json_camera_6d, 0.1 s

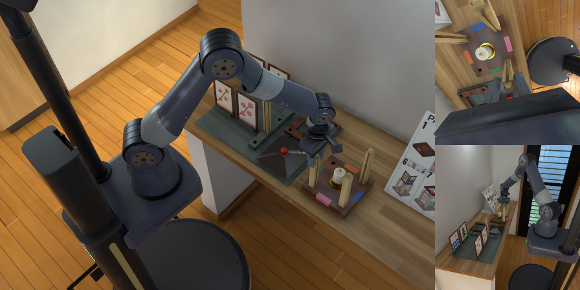R 303 43 1372, 12 63 77, -70 60 -39, 36. Base. Camera 1298, -11 -62 -78
{"arm": {"position": [0.303, 0.043, 1.372], "rotation": [0.708, 0.490, -0.508, -0.696, 0.603, -0.389], "gripper": 0.036}, "base": [0.000, 0.000, 0.000]}

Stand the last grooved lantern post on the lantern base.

{"arm": {"position": [0.302, 0.036, 1.364], "rotation": [0.708, 0.491, -0.508, -0.696, 0.603, -0.388], "gripper": 0.036}, "base": [0.000, 0.000, 0.000]}
